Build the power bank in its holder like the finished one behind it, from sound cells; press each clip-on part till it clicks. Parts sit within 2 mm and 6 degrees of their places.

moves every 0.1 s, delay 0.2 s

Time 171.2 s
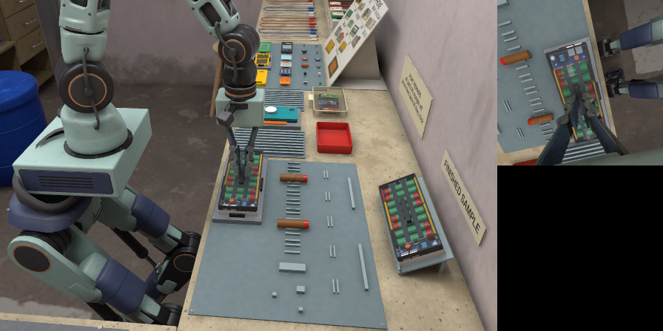C534 R498639453501600499400501509016e441503468

hold
hold
R500497500
R500492500
R500484500
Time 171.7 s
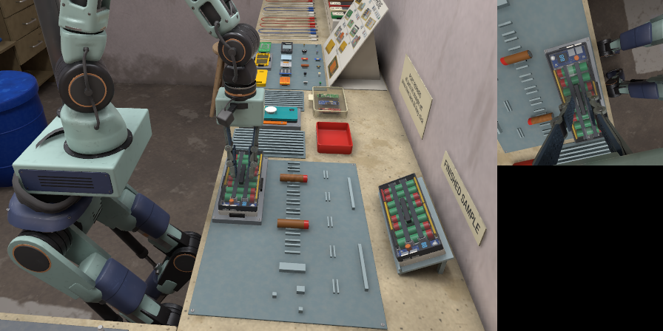C534 R498638453500600499400500509026e441503468

R500475500
R500469500
R500466500
R500465500
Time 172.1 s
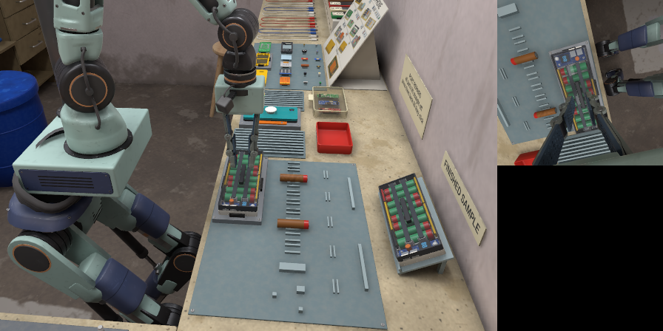C534 R498626454501600499400501508026e432501465

R500467500
R500473500
R500481500
R499490500
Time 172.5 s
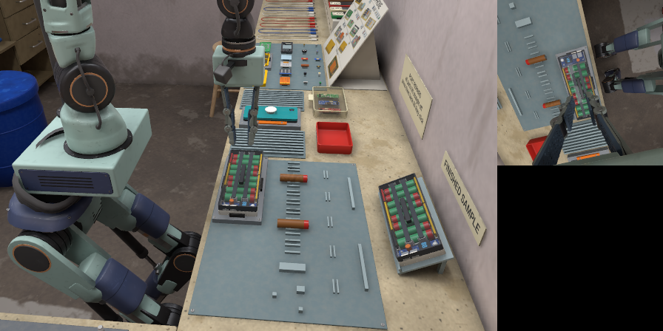C534 R498614453501600499400501509026e422500460

R500496500
hold
hold
hold
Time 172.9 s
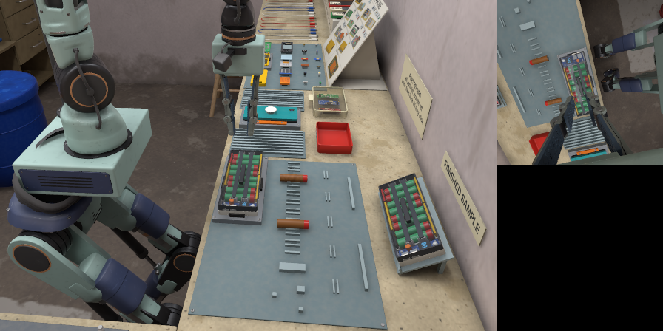C534 R498611453501600499400501508026e420500459

hold
hold
hold
hold
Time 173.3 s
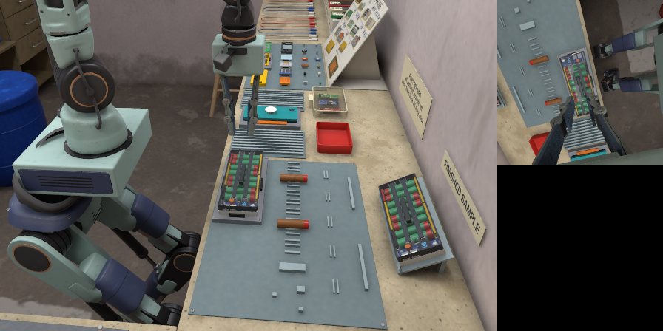C534 R498611453501600499400501508026e420500459

hold
hold
hold
hold
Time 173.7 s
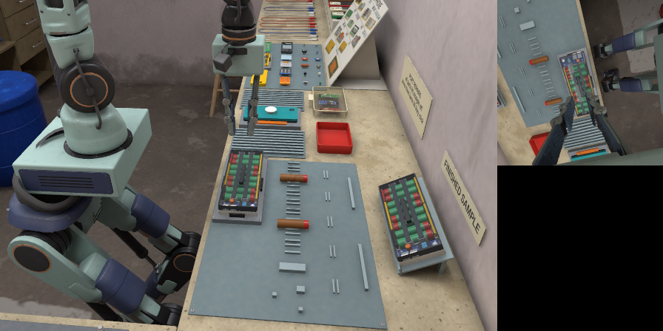C534 R498611453501600499400501508026e420500459

done
